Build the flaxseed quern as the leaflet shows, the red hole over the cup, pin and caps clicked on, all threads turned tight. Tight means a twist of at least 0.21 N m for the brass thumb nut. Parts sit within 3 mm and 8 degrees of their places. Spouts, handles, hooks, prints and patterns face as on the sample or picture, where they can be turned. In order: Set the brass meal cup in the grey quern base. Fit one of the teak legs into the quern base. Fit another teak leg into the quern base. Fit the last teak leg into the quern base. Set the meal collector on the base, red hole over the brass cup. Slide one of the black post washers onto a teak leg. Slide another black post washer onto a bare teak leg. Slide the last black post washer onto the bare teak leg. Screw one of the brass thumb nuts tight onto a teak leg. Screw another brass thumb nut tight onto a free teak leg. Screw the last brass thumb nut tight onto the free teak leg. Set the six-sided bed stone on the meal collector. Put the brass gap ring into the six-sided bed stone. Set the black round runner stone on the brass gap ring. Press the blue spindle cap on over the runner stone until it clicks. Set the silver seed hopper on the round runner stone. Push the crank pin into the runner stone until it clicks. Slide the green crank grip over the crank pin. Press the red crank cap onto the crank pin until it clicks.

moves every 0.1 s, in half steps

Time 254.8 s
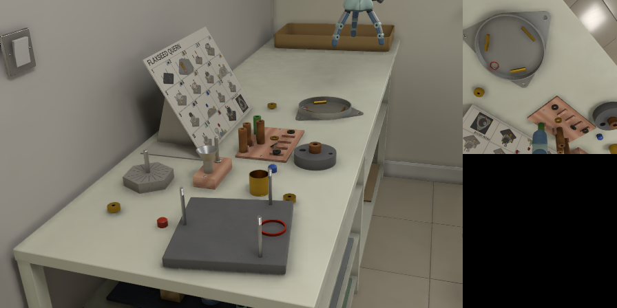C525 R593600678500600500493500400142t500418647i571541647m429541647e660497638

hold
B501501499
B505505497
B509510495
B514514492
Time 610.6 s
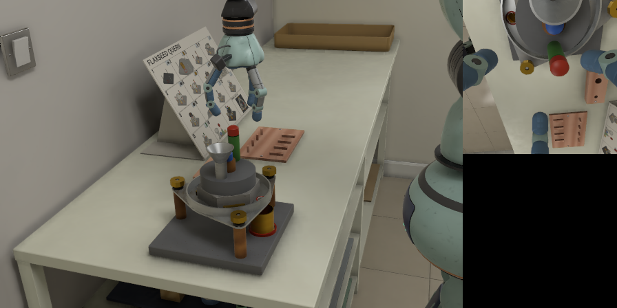C525 R502591505500600500440500580086t500448647i544526647m456526647e576485493

R523474479500464500500
R522476478500464500500
R523476479501464498500
R523476479499464497500
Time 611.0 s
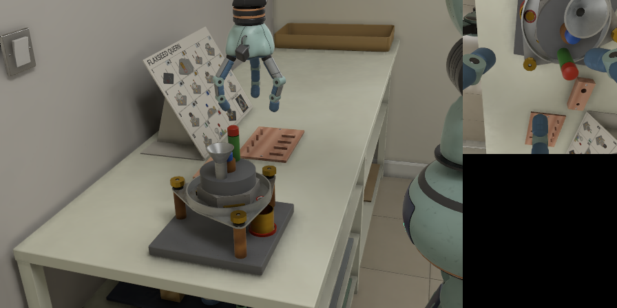C525 R507586500500600501420499560089t500447647i545527647m455527647e583482491

R523476479498464499500
R524478477500464500500
R524480477500466500500
R524478477500464500500
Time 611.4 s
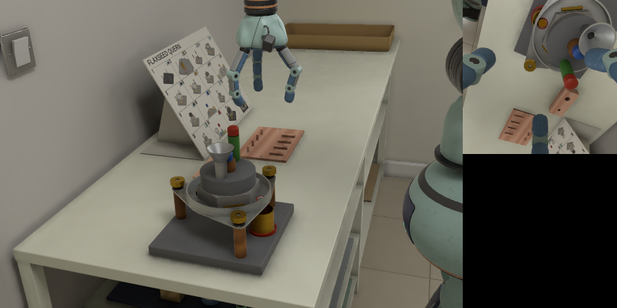C525 R512581495499600500407499537089t500447647i546527647m455527647e590480489

R527478476500464500500
R527480476498464499500
R525480475498464499500
R525482475501464498500
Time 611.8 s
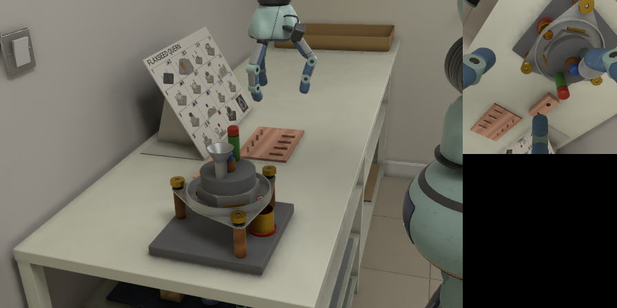C525 R518576490500600500400500510089t500447647i546527647m455527647e597478488

R527484476501466498500
R525486475500472500500
R525488475498480499500
R519490483498488499500
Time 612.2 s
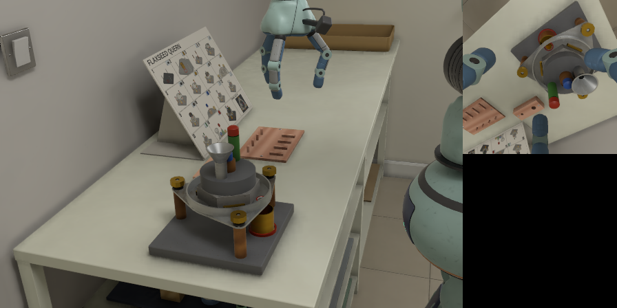C525 R523574485500600500400500492089t500447647i546527647m455527647e604478487

R508496493
R501500498
hold
R500500500
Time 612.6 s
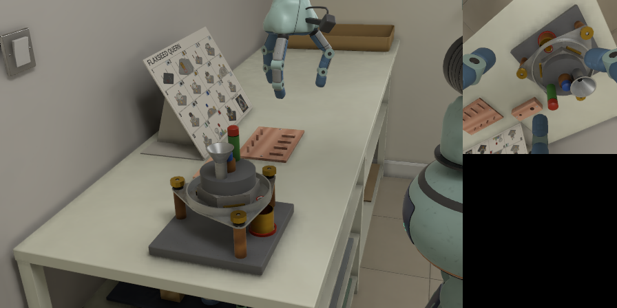C525 R524573484500600500401500490089t500447647i546527647m455527647e605477487

hold
hold
hold
hold
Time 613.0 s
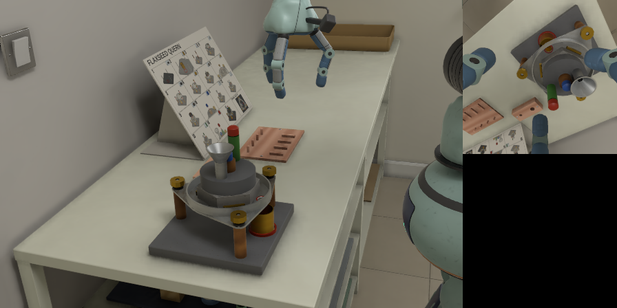C525 R524573484500600500401500490089t500447647i546527647m455527647e605477488

hold
hold
hold
hold
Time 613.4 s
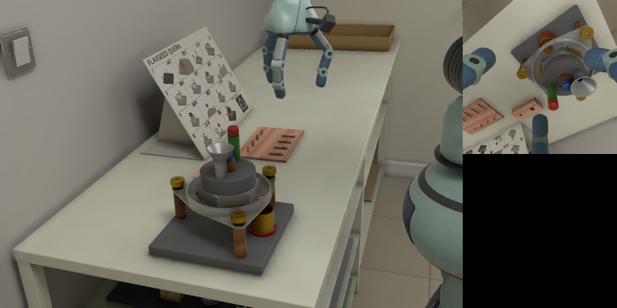C525 R524573484500600500401500490089t500447647i546527647m455527647e605477488

done
